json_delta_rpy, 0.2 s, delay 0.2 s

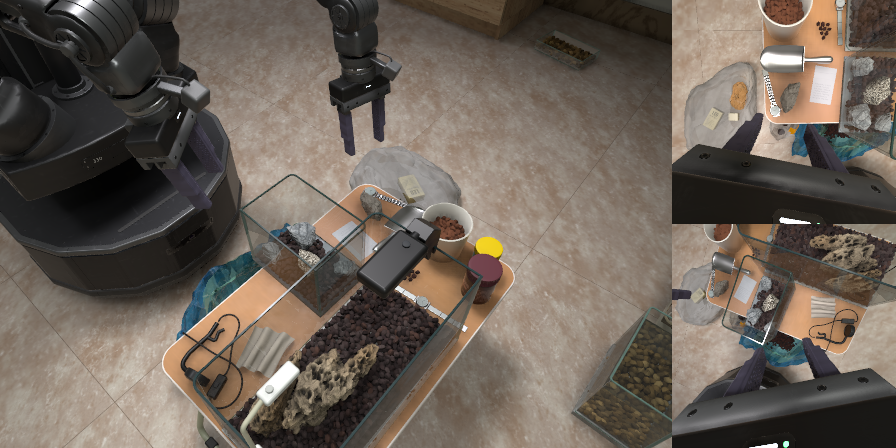R 570 -51 585, 10 19 -98, 56 -82 -10, 57. L 578 309 432, 17 -5 -98, -23 -97 1, 64. Camera 1044 -280 1079, -43 46 -77, 75 66 -2

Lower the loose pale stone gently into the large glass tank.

{"right": {"position": {"x": 6.5, "y": 10.1, "z": -2.7}, "rotation": {"roll": 3.0, "pitch": -3.7, "yaw": 12.2}}, "left": {"position": {"x": 4.3, "y": -2.7, "z": -21.4}, "rotation": {"roll": -0.2, "pitch": -1.6, "yaw": -2.1}, "grip": 0.47}}
